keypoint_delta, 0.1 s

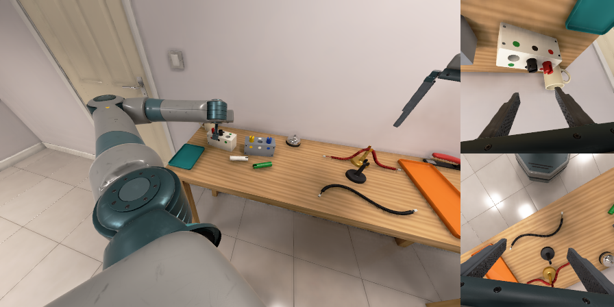R 515 214 328, 0 100 0, -57 0 82, 128. L -57 385 709, -4 58 82, -100 1 -5, 74. Camera 558, 0 65 76, 100 0 0

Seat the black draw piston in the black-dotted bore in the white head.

R500500500500500500500500500 L491470484494501500506501501
